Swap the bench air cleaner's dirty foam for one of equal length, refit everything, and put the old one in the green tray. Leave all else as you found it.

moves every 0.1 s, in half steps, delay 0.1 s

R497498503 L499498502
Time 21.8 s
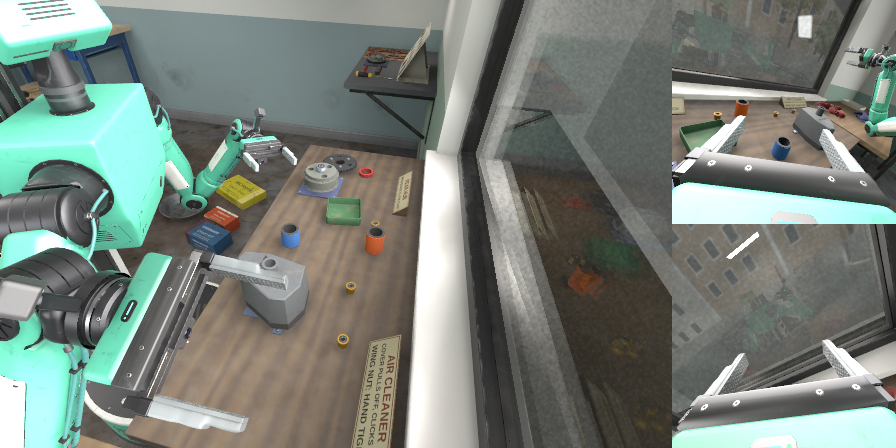C540 R486568291598506481480535408110e398648280 L461623464558507419420486442110e368689518

R497494503 L499496502
R497486500e500488500 L499488502e500488500
R497474500e499478502 L496476502e498476499
R496464502e499468502 L496466502e497466500
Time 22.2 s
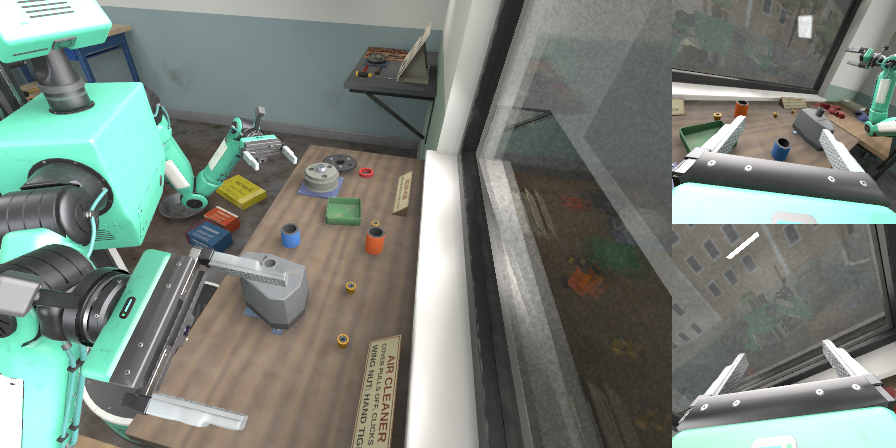C540 R486567291598507481480535408110e398646280 L461622464558507419420486442110e368688518

R497456503e501460498 L497458503e502460501
R499448502e504450495 L499448502e510456503
R499448502e501450496 L499448502e509456502
R496450502e500454497 L499452502e504456501
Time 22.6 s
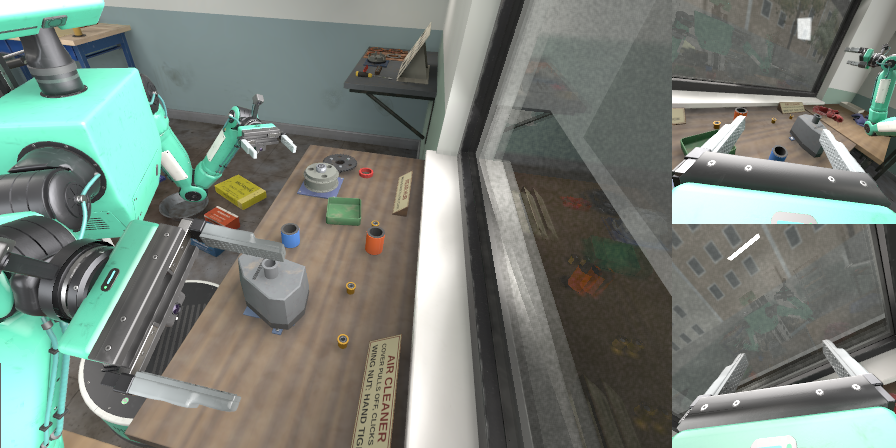C540 R486558291598506481480535408110e398638280 L461613464558507419420486442110e369680518

R496454502e500456500 L499456502e500458500
R497454503e500458500 L499456502e500458500
R497456503e500458500 L497456503e500458500
R497454503e500458500 L496456502e500458500
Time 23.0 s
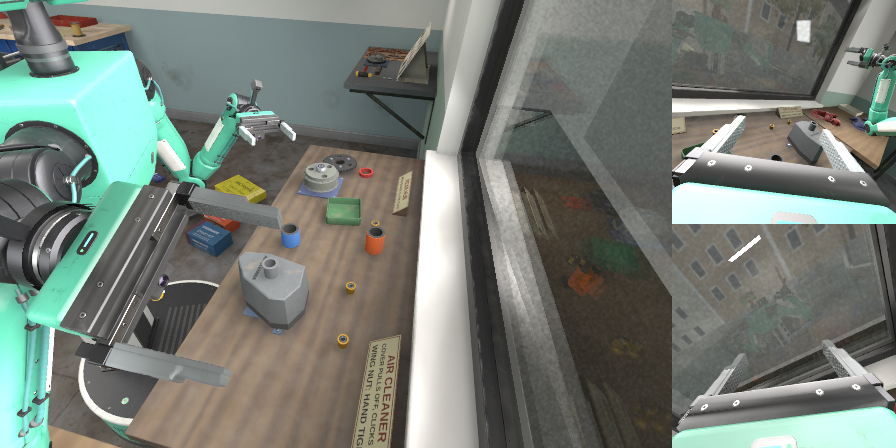C540 R486547291598506482480535408110e398628280 L461602464558507419420486442110e369670518

R496456502e500460500 L497458500e498460499
R497456500e500460500 L499458502e498458499
R499456502e500458500 L499458502e498458499
R497456503e500458500 L497456503e500458500
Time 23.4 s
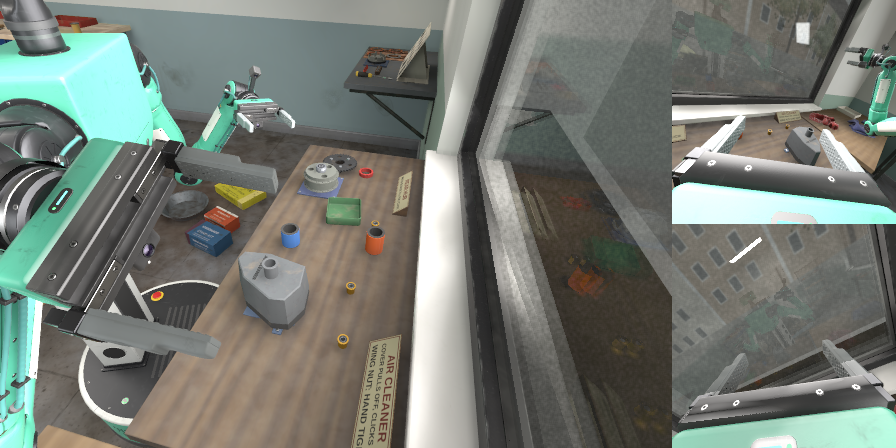C540 R486538291598506482480535408110e399619280 L461593464558507419420486442110e369661518

R496456502e500460500 L496458502e500458500
R496454502e500458500 L496456502e500458500
R497454503e500458500 L499456502e501458498
R497456503e500458500 L499456502e501458498
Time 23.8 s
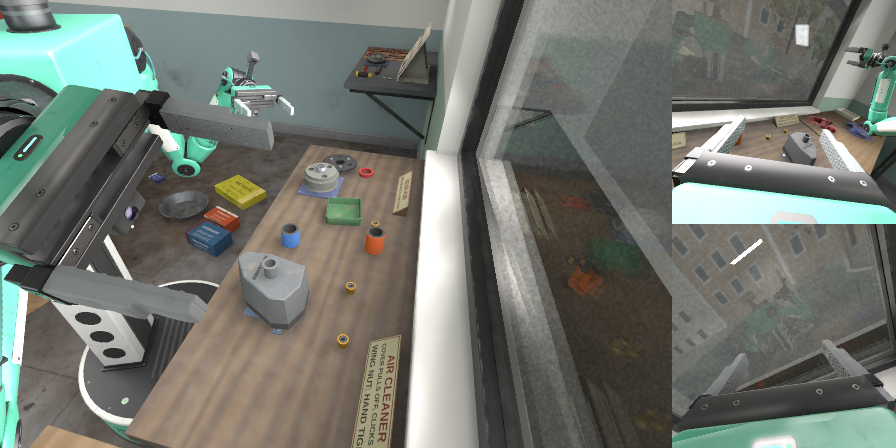C540 R485528291598506482480535408110e399610280 L460584464558507419420486442110e369652518

R497456503e500458500 L499458502e500458500
R496458502e499460502 L496458502e497458500
R496464502e496468505 L496466502e490460497
R496474502e495478506 L497476503e488468495
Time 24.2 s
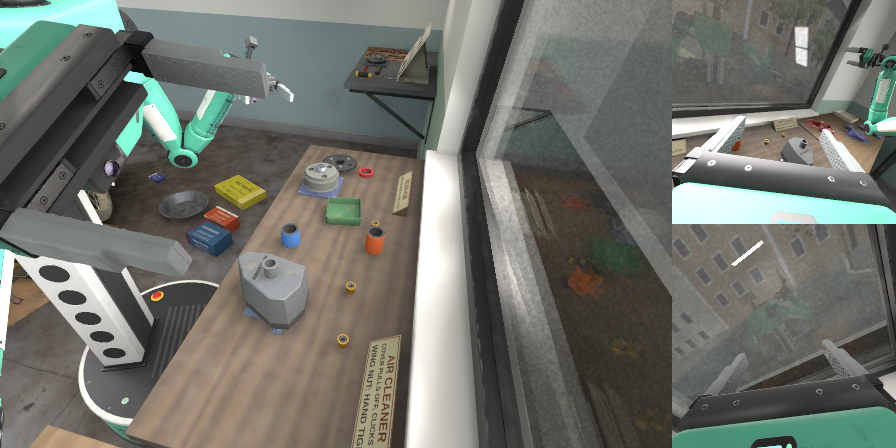C540 R486521291598507481480535408110e398601280 L461576464558507419420486442110e369643518

L499488502
R499496502
hold
hold
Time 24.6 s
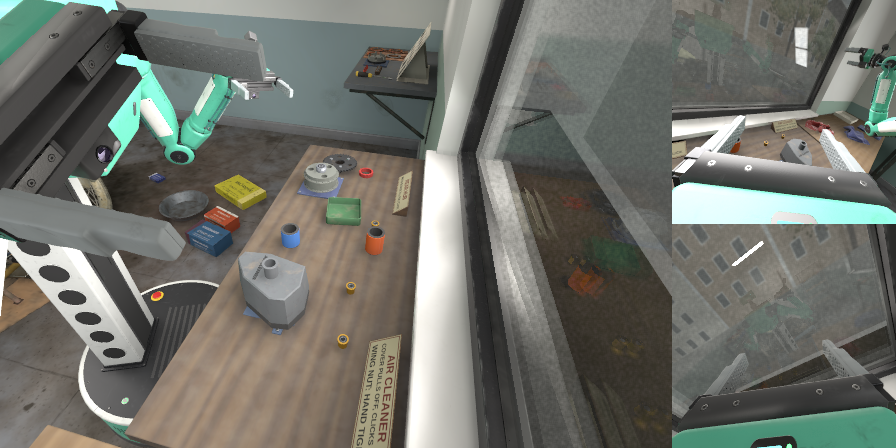C540 R486518291598506482480535408110e398598281 L461573464558507419420486442110e367639518

hold
R505506515499498504465
R517520530499498510500
R534540550499496517500
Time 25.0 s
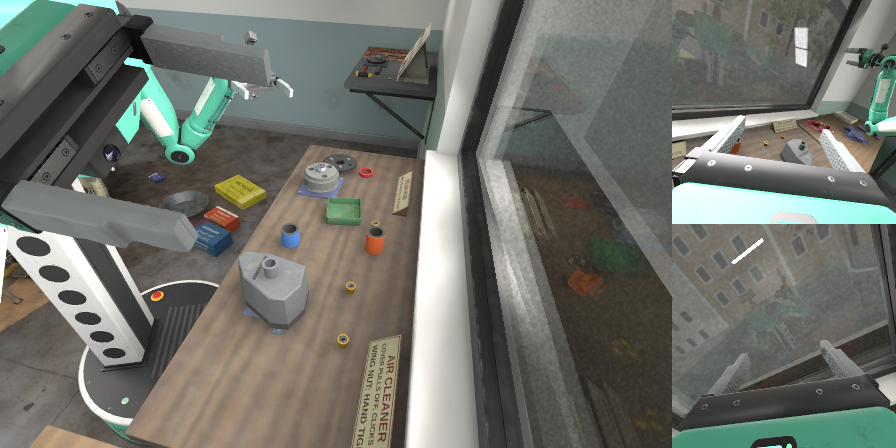C540 R487519293598509482480534408093e398597280 L461573464558507419420486442110e368639518

R548556567496492523500
R552566578495490527500
R549568581495490530500
R543570582495490530500
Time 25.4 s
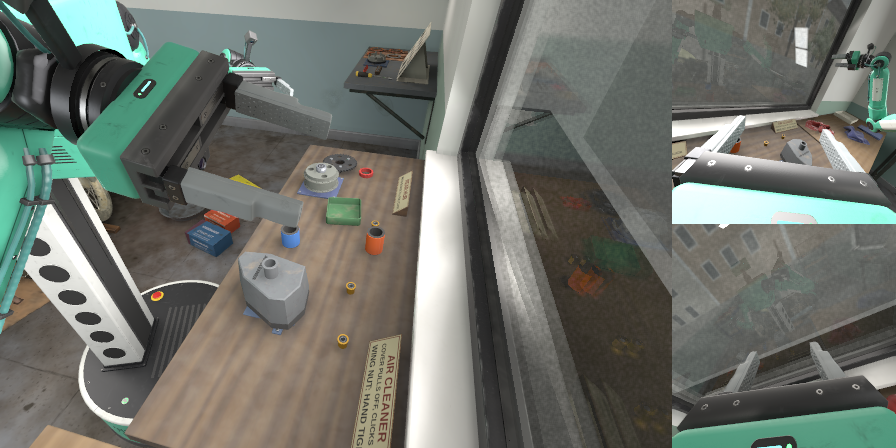C540 R496530305596523486480529406075e399590276 L461573464558507419420486442110e368639518

R538574582495488530500e514412468
R529576580495488530500
R519574579495488530500
R507574572497488529500e524418487
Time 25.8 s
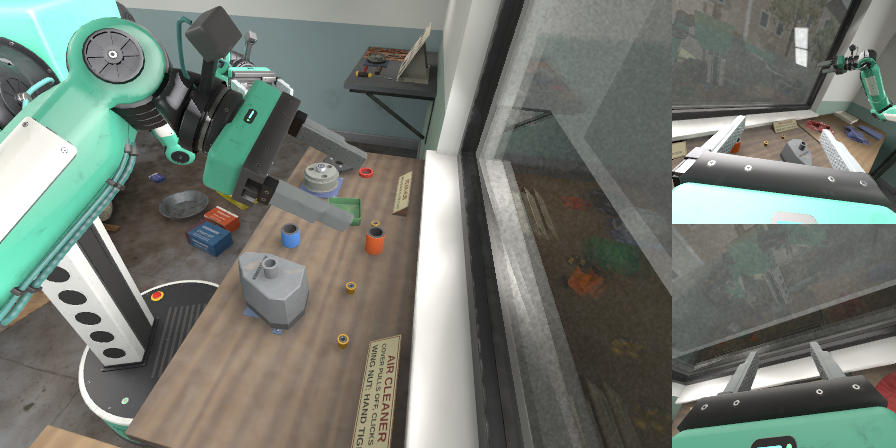C540 R506549324589546493482520404075e402572270 L461573464558507419420486442110e368639518

R498574567495488527500e543490511
R490578570495486527500
R481582575495484530500
R468588575494484532500
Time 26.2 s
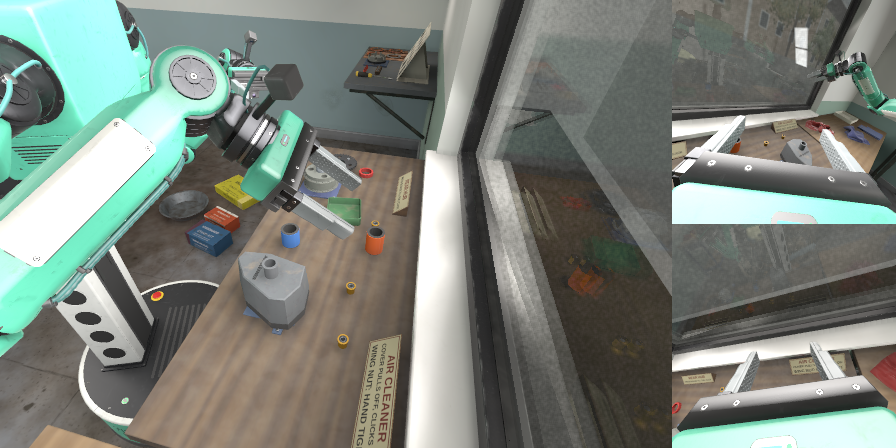C540 R505566339578563498487513402075e410567271 L461573464558507419420486442110e367639518

R456588570493486530500
R447588565494486529500
R441584563495486527500
R434584559495486527500
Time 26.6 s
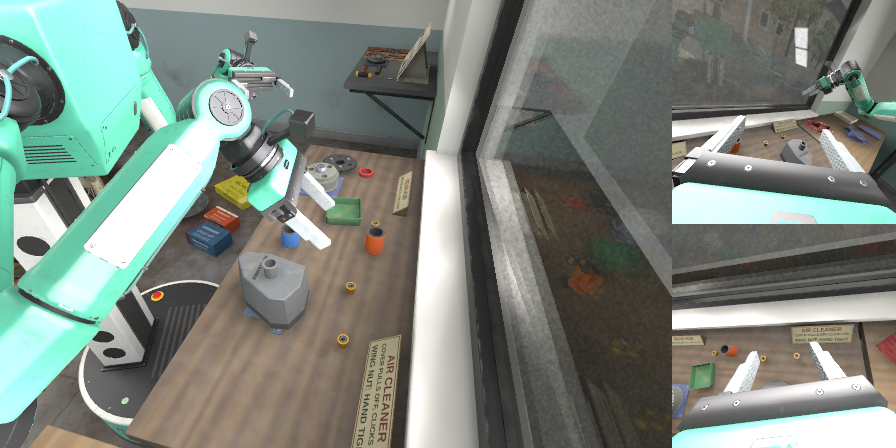C540 R496585353562579502496506400075e419577277 L461573464558507419420486442110e367639518

R432582555494486526500
R429580553495486525500
R425578551495488525500
R422578549495488525500
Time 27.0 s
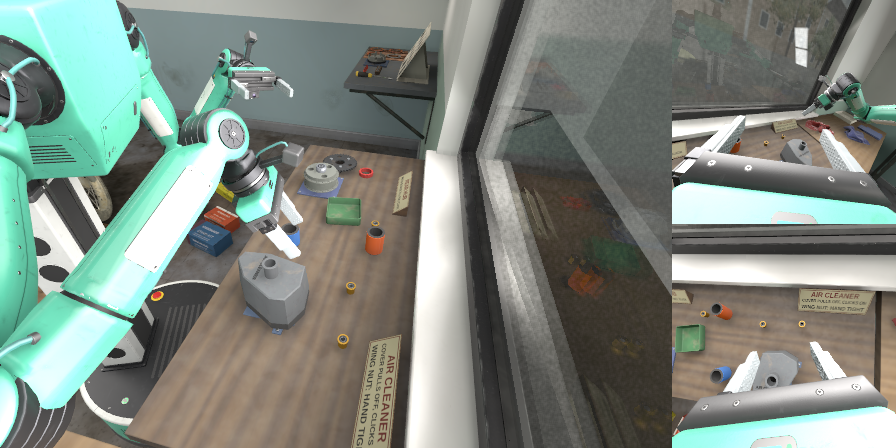C540 R482603365546589504505502400075e421586282 L461573464558507419420486442110e367639518

R423576547496488523500
R432564539496488520500
R450544528495492515500
R469526518498496509500
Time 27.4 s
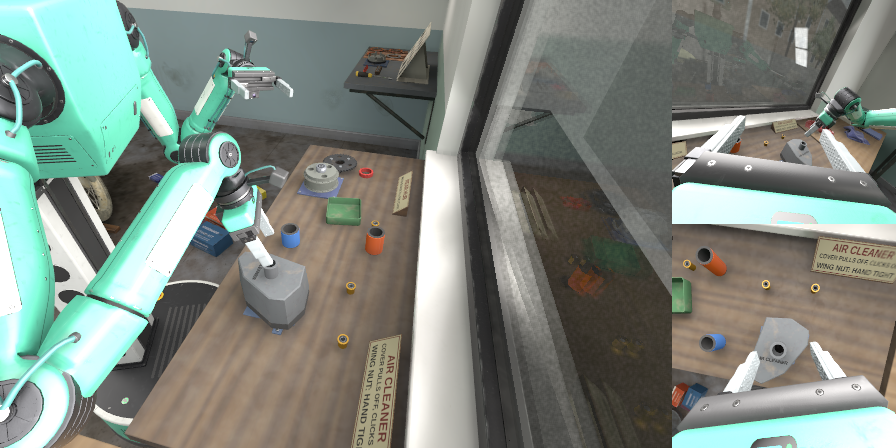C540 R467618374531595504513500401075e421595288 L461573464558507419420486442110e367639518

R485510508
R496502502
hold
hold
hold
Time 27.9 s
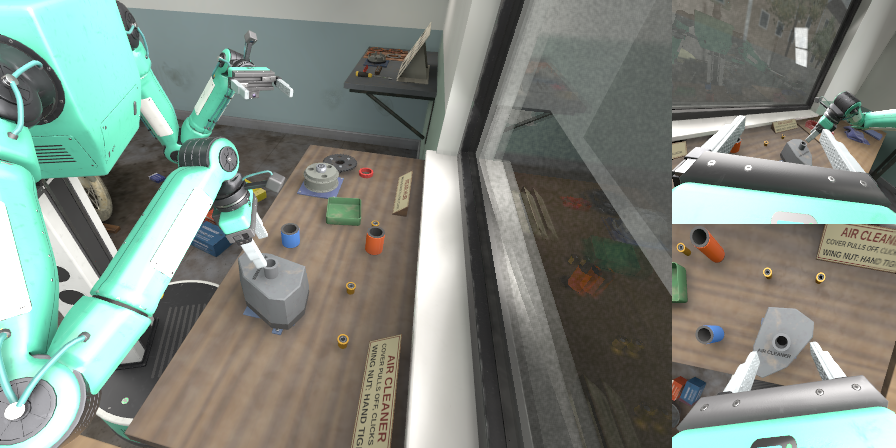C540 R465621375529596504514500401075e421597289 L461573464558507419420486442110e367639518

hold
R497496500
hold
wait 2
R499508504
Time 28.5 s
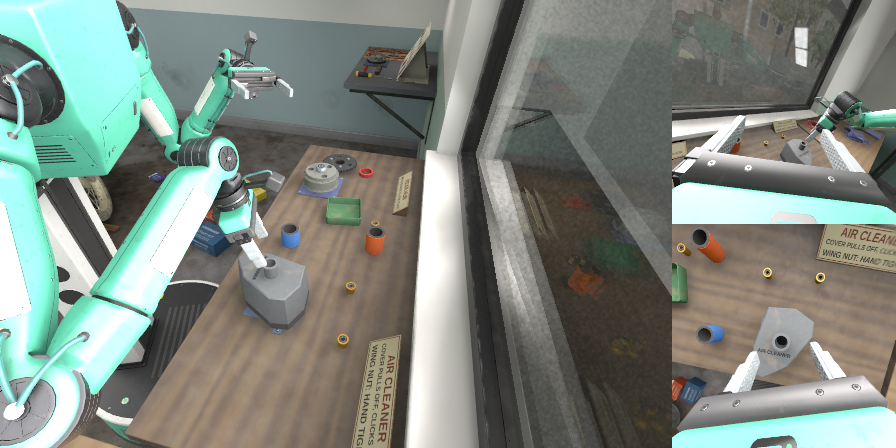C540 R465620375529596504514500401075e421597289 L461573464558507419420486442110e367639518

R501524508
R507544511
R511558509
R512558505
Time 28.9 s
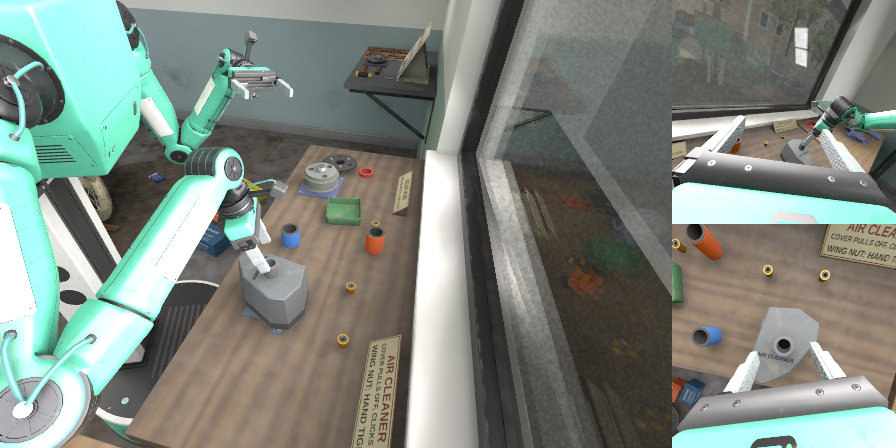C540 R466628377528596504514500401075e420599290 L461573464558507419420486442110e367639518

R510550503
R509540502
R506528502
R502514501
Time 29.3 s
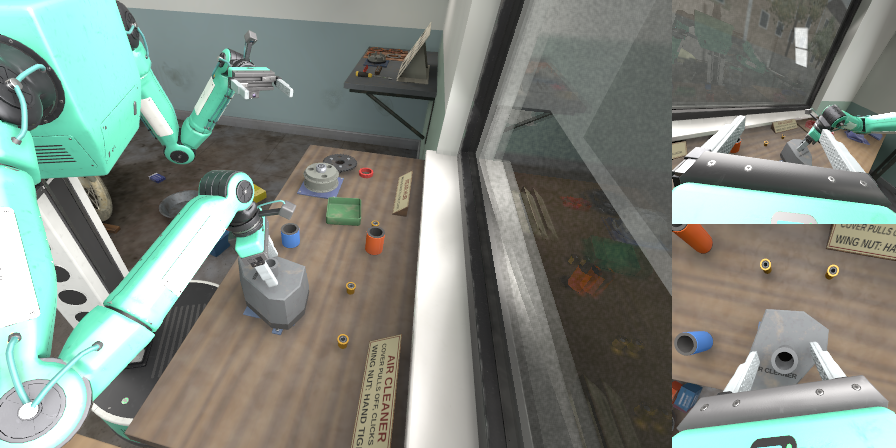C540 R469638377528596504514500401075e417602291 L461573464558507419420486442110e367639518

hold
hold
hold
R500498500500500500460
R500498500500500500460
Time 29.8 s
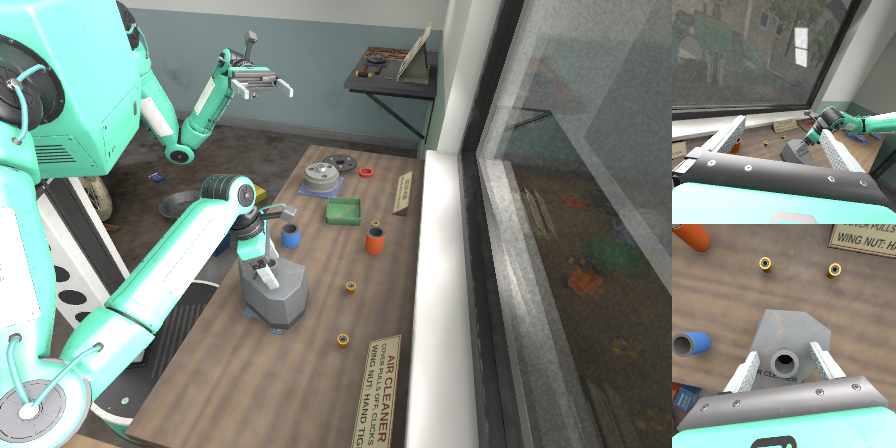C540 R469639377529596504514500401075e417603291 L461573464558507419420486442110e367639518

R499498502500500500463
hold
hold
hold
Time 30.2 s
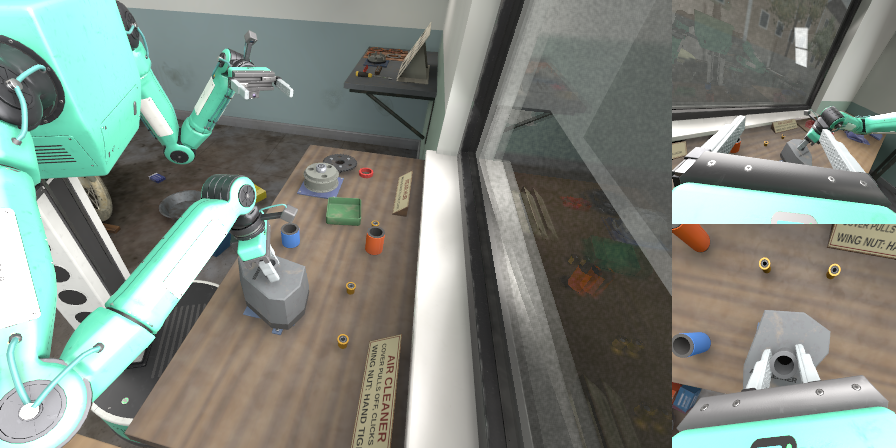C540 R469639377528596504514500401034e417603291 L461573464558507419420486442110e367639518

R497494503
R497484503
R497468503
R497448503
R496424499
R498412496
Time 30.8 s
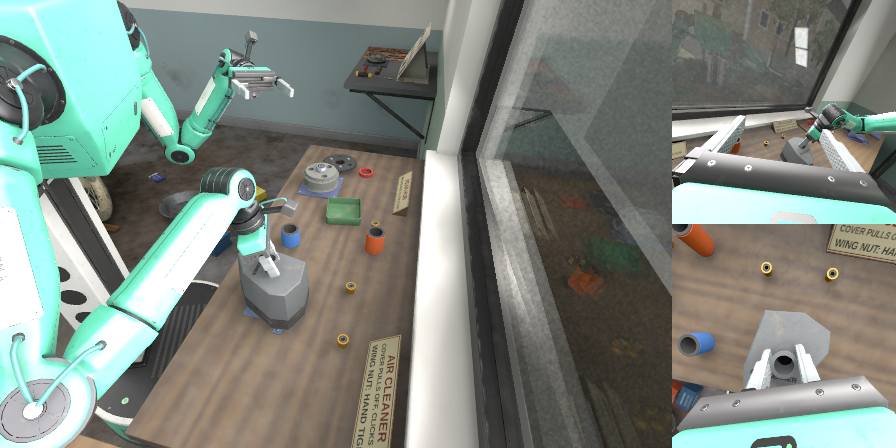C540 R470636377529596504514500401034e419602292 L461573464558507419420486442110e367639518

R501410480
R500424450
R499448421
R497476398
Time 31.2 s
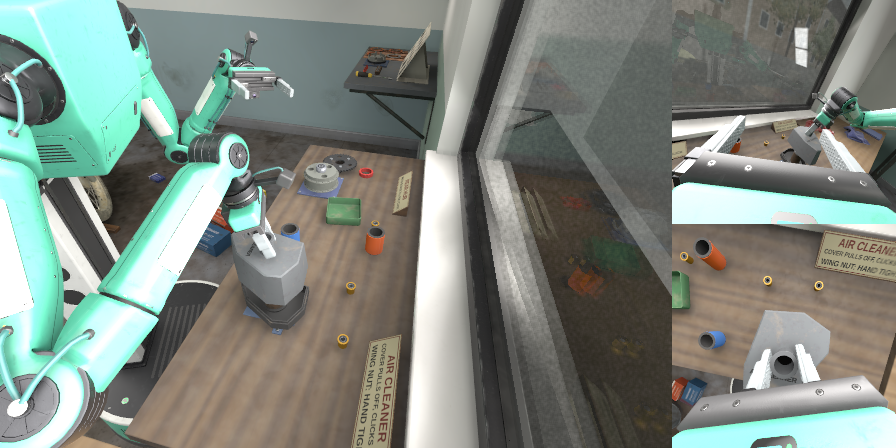C540 R469617372528596504514500401034e422594288 L461573464558507419420486442110e367639518

R497502390
R500520389
R500536395
R501550403
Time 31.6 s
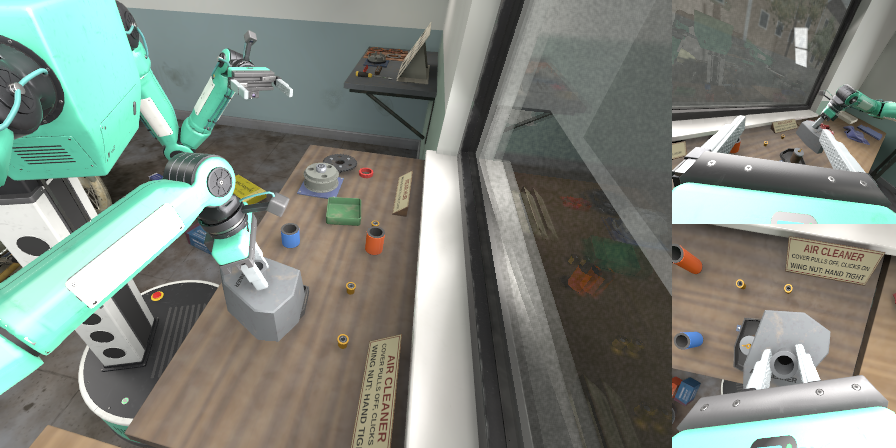C540 R469615353528596505514500401034e404568269 L460573463558507419420486442110e367639518

R499566418
R498580435
R496578455
R495558478
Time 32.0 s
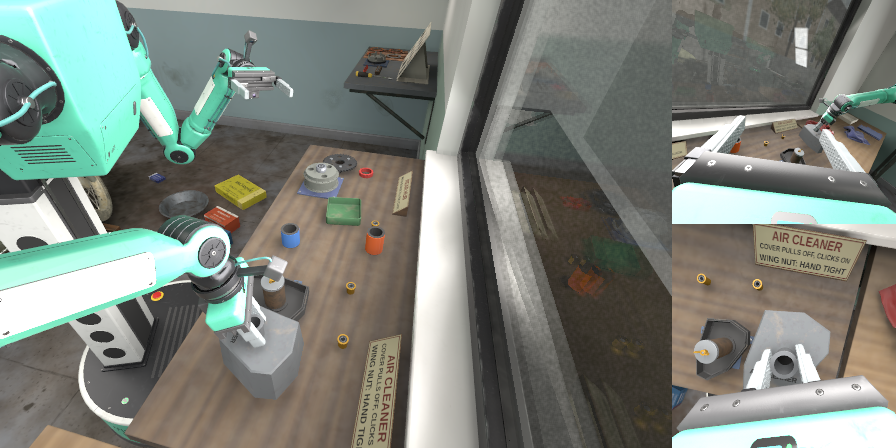C540 R470631332528596504515500401034e399542265 L461573464558507419420486442110e367639518

R497532495
R496510502
R497498503
hold
